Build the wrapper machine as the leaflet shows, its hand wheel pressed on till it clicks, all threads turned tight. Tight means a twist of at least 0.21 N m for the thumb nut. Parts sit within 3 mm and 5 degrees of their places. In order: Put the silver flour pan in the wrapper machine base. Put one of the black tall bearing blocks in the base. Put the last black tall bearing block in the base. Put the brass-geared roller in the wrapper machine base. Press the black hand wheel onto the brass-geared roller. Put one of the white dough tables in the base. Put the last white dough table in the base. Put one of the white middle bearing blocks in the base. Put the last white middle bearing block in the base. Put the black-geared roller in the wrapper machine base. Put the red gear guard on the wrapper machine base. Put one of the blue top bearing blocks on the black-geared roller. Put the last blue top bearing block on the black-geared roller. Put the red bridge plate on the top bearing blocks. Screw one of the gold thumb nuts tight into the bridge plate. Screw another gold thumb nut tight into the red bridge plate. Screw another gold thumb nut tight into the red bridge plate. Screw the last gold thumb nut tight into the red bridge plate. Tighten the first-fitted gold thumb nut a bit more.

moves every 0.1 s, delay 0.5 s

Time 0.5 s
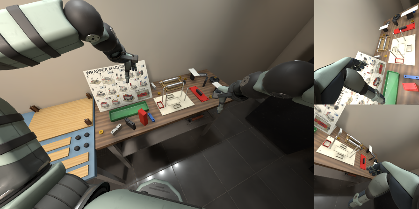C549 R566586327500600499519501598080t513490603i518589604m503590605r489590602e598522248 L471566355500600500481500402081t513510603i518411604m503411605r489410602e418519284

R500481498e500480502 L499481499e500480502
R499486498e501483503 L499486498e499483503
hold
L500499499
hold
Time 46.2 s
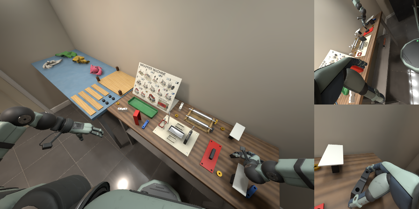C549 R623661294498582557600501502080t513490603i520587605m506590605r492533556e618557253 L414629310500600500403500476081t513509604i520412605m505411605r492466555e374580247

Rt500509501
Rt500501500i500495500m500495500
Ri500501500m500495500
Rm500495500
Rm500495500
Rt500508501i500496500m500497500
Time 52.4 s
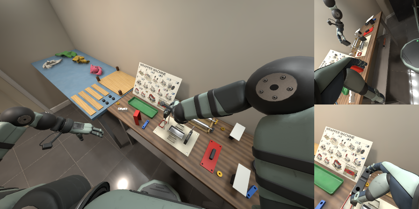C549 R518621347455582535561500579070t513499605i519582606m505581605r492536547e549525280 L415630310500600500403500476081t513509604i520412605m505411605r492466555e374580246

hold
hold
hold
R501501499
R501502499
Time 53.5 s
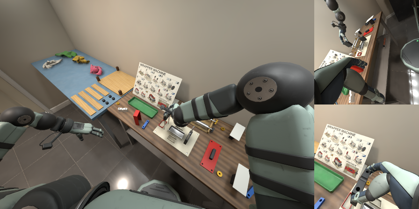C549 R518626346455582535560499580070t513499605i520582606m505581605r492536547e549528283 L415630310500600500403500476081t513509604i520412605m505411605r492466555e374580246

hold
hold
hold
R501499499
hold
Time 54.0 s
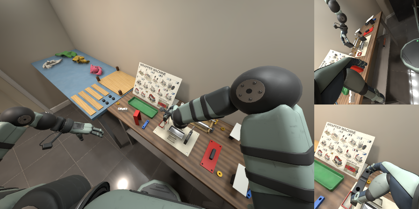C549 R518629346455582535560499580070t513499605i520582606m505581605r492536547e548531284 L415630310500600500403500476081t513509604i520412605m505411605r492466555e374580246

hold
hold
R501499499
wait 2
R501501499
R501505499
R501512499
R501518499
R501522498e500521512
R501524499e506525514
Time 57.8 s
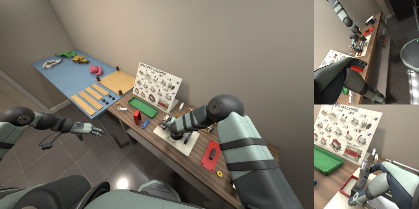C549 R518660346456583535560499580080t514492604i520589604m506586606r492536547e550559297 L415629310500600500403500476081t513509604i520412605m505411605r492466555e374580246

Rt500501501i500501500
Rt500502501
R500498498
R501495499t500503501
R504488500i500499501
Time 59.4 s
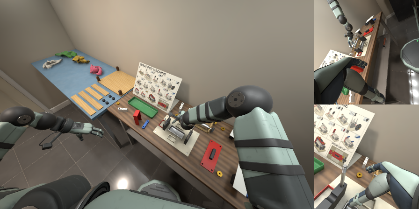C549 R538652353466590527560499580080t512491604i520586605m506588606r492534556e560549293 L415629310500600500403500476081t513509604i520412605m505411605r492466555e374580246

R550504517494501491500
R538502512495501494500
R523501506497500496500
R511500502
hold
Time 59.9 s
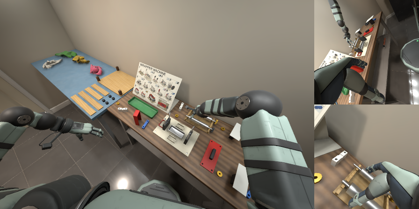C549 R571656364484598513560500580080t512491604i520586605m506588605r492534556e568554294 L415629309500600500403500476081t513509604i520412605m505411605r492466555e374580246

hold
hold
hold
hold
Ri500502499m499501500r500499504
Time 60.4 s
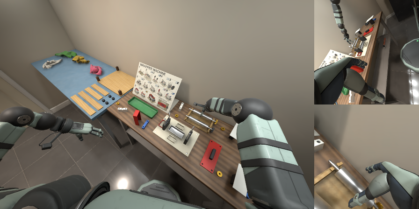C549 R588657370494600505561500580080t512491604i520586605m506588605r492534556e570561295 L414629309500600500403500476081t513509604i520412605m505411605r492466555e374580246

Rt500499500i499503499r499501520
Ri498503499m498501500r498523542
Rm498501500r498546541
Ri499502499r499554523
Rr500531506
Rr500514498
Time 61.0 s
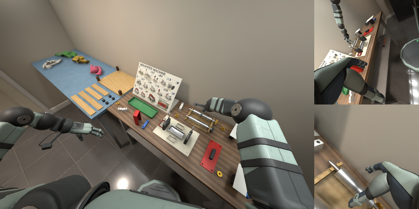C549 R588657370494600505561500579080t512491604i519585606m505588606r492533559e570562295 L414629309500600500403500476081t513509604i520412605m505411605r492466555e374580246

Rr500507499
R501500498t500503501i500498500m500497500r500500499
R501501498t500506501i500494500m500493500r500494499
R501503498t500509501i500492500m500491500r500489500
R501505498t500510500i500492499m500490500r500490500
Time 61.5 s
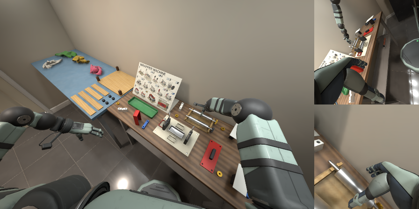C549 R588657370494600505561500579080t512490603i517587605m503589606r490584604e570562295 L414629309500600500403500476081t513509604i520412605m505411605r492466555e374580246

R501506498t500511500i500493499m500489500r500494500
R501506498500500501500t500503500i501500500m500499500r500496500
R501508498t501515500i500492500m500495499r500496500
R500510497t500502500i500497500m500498500r500498500
R500512498t500502500i500497500m500495500r500497500
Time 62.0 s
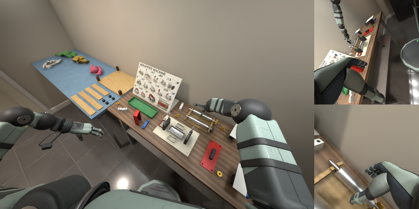C549 R588658370494600505561500579069t513498605i517578606m503581606r490579602e570562295 L414629309500600500403500476081t513509604i520412605m505411605r492466555e374580246

R500514499500500500500
R501514498
R501508498
R501504499
hold
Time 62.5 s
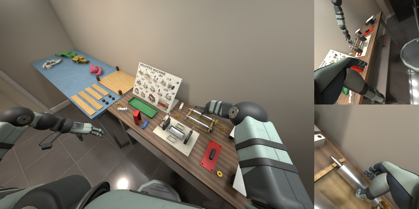C549 R588663369493600505561501579049t513510605i517570605m503573605r490573602e570566295 L414629309500600500403500476081t513509604i520412605m505411605r492466555e374580246

hold
hold
Rt500502500i500497500m500496500r500497500
Rt500503500i500495500m500495500r500495500
Rm500495500
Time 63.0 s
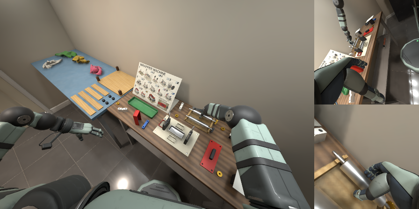C549 R588668369493600505561501579050t513508605i518571606m503571605r490571602e570571296 L414629309500600500403500476081t513509604i520412605m505411605r492466555e374580246

Rt500504500i500495500m500495500r500495500
Rt500504500i500495500m500495500r500495500
Rt500504500i500494500m500495500r500495500
Rt500504500i500494500m500495500r500495500
Rt500505500i500494500m500494500r500495500
Rt500505500i500496500m500494500r500495500
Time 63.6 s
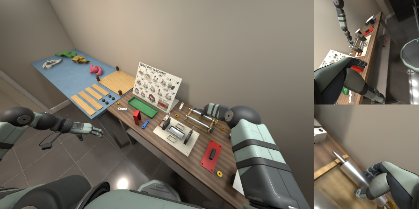C549 R588668369493600505561501579042t513511605i518566606m503566605r490566602e570571296 L414629309500600500403500476081t513509604i520412605m505411605r492466555e374580246

Rt500505500i500500499m500500499r500494500
Rt500510497i500493498m500497498r500498499
Rt502529490i499482494m501491496r500495498
Rt505542479i499473490m501485495r500492497
Rt506544476i499471488m501484494
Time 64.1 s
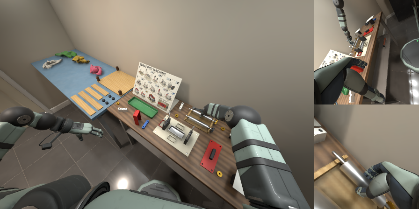C549 R588668369493600505561501579029t513517605i518559606m503559606r490559602e569571296 L414629309500600500403500476081t513509604i520412605m505411605r492466555e374580246

R500498498t506545475i500471487m500484494
R500497498
R500492498t506544475
R501484498i500471487
R500473498500500500500
R499461498500498500500
R495458496500492500500
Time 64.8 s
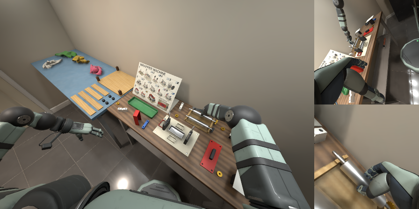C549 R588668369493600504561501580025t513520604i517557605m504558605r489558602e569571296 L414629309500600500403500476081t513509604i520412605m505411605r492466555e374580246

R490462492500482500500
R485471487500471499500
R480477484500462499500
R475481481500457500500
R474483481500455500500
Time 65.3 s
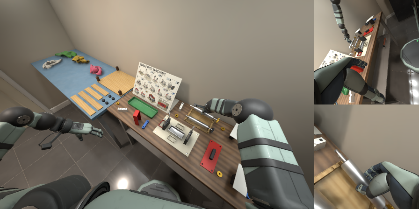C549 R588656369493600504559501581024t515520605i518557605m503557605r489556602e570562294 L414629309500600500403500476081t513509604i520412605m505411605r492466555e374580245

R473483481500453500500
R473483481500454500500
R473483480500454500500t503545475
R472483480500453500500
R473483480500453500500
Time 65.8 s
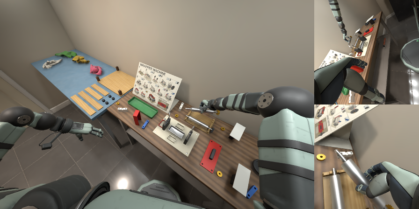C549 R577644361492600499501501600024t515520605i518557605m503557605r489556602e575546288 L414629309500600500403500476081t513509604i520412605m505411605r492466555e374580246

R473483480500454500500
R473484480499455500500
R472484480499454500500t502545474
R472484480500454500500
R472484479500454500500
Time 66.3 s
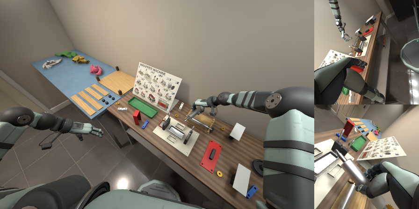C549 R562635352495600494425500566024t515520605i518557605m503557605r489556602e578544287 L414629309500600500403500476081t513509604i520412605m505411605r492466555e374580246

R473484479500455500500
R473484479500456500500
R476489481500460500500e482512507
R480498484500467500500e481508506
R487511488499478500500e483511505
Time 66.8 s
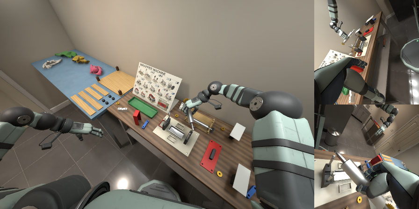C549 R549628343500600492400500496024t514520605i518557605m503557605r489556602e575551290 L414629309500600500403500476081t513509604i520412605m505411605r492466555e374580246

R494523493500488500500e487518505
R499532496e490524504
R501536498e494527505
R501537498e494528503
R500534498e495528503
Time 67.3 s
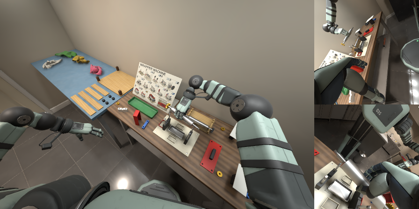C549 R536624334505600495433500426024t513520604i518557605m503557605r489557602e567558295 L415630309500600500403500476081t513509604i520412605m505411605r492466555e374580246

R500527498e496524502
R500518498e497518501
R501510498e499511499
Re499505501
Rt502545475r501493498
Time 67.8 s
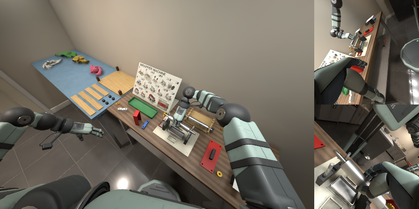C549 R534643333506600495438499422024t513520604i518557605m503557605r489557602e561570297 L415630309500600500403500476081t513509604i520412605m505411605r492466555e374580245

hold
hold
hold
hold
hold
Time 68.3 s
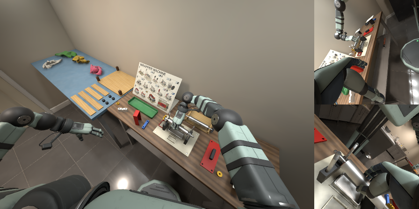C549 R535650333506600495438500422024t513520604i518557605m503557605r489557602e560577297 L415630309500600500403500476081t513509604i520412605m505411605r492466555e374580245

hold
hold
R500498497
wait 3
R501498497500499500500
R501500497
R501504497501498501500
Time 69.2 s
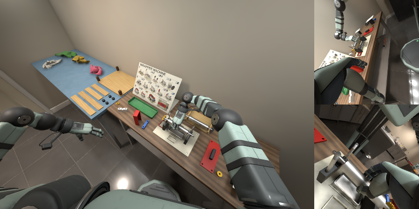C549 R535650333506600495438500422025t512519604i518557605m503557605r489557602e560577297 L415630309500600500403500476081t513509604i520412605m505411605r492466555e374580246

R502507497501498501500
R502509497500498501500
R501508497
R501506498
R501503498t505545474
hold
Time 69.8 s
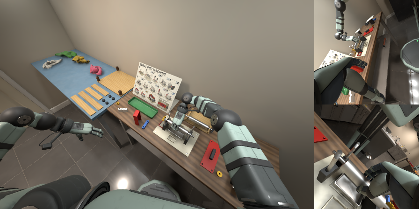C549 R535652333505600495439500420025t512519604i518557605m503557605r489557602e560578297 L415630309500600500403500476081t513509604i520412605m505411605r492466555e374580246

hold
hold
R501500498t503537484i499478492m501488496r501494498
Rt500514497i500492498m500496499r500498500
Rt500499500i500501500m499500500r500501500
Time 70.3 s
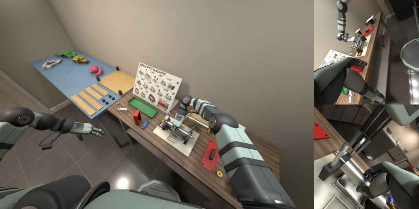C549 R535656332505600495440499420025t512519604i518556605m503557605r489557602e560582297 L415630309500600500403500476081t513509604i520412605m505411605r492466555e374580246

Rm500501500
Ri500501500r500501500
Rt500500499i500501500m500501500r500501500
Rt500498500i500503500m500503500r500503500
Rt500495499i500507499m500507499r500506500
Rt500493500i500509500m501509500r500509500
Rt500496500i500505500m501505500r500506500
Rt500499500i500501500r500502500
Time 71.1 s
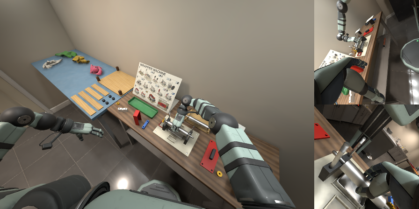C549 R535656333505600495440499420029t512517605i518559606m503559606r490559602e560582297 L415630309500600500403500476081t513509604i520412605m505411605r492466555e374580246

Rt500501500
Rt501502500
hold
hold
R500497498
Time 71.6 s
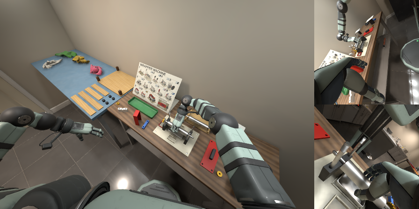C549 R535656333505600495440499420042t512512604i518566605m503567606r489567602e560582297 L415630309500600500403500476081t513509604i520412605m505411605r492466555e374580246

R500492498
R501481498
R501469498
R501459498
R501454497
R505456495500503500500
R510462493500509500500
R522476488500520500500
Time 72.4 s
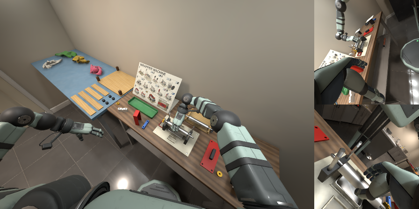C549 R535651332505600495440499420041t513512604i518566605m503567606r489567602e560579297 L415630309500600500403500476081t513509604i520412605m505411605r492466555e374580246

R533491483500530501500
R543502479501538501500
R548507477501542501500
R550509477501544501500
R551510476501545500500
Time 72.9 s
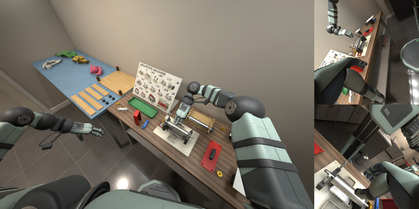C549 R538629331505600495433500426041t513512604i518566605m503567606r489567602e564560296 L415630309500600500403500476081t513509604i520412605m505411605r492466555e374580246

R551510476501545500500
R550510476501545500500
R549510476501545500500
R549510476501545499500
R549509476501544499500
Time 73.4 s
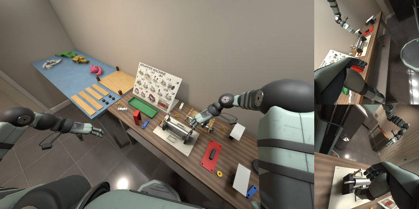C549 R561631320499600495400499491041t513512604i518566605m503567606r489567602e569540288 L415630309500600500403500476081t513509604i520412605m505411605r492466555e374580246

R548509477500544500500
R549510476500545500500
R549510477500545499500
R549509477501545499500
R547509477501544499500
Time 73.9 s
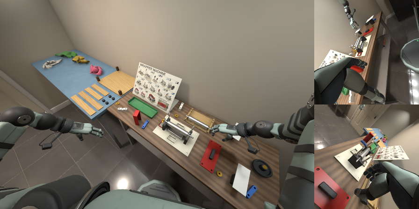C549 R586637308497600498427499568041t513512604i518566605m503567606r489567602e584532277 L414630310500600500403500476081t513509604i520412605m505411605r492466555e374580246

R548509477500545499500
R548509478499545499500
R549509478499545499500
R548509479500544499500
R544511480500541499500
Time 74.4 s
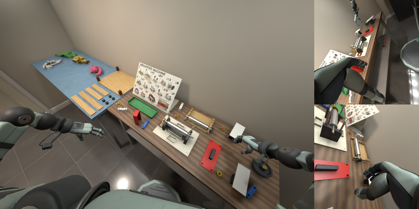C549 R612642296497600501502499600041t513512604i518566605m503567606r489567602e596532267 L414630310500600500403500476081t513509604i520412605m505411605r492466555e374580246

R539514482500537499500
R528520487499526499500
R516524493499516499500
R507522497500507500500
R502515499
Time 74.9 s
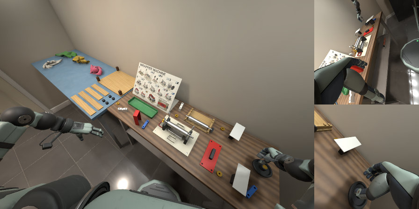C549 R635647285498600501569501572041t513512604i518566605m503567606r489567602e598534267 L414630310500600500403500476081t513509604i520412605m505411605r492466555e374580247

R499508499
hold
R500500499
hold
hold
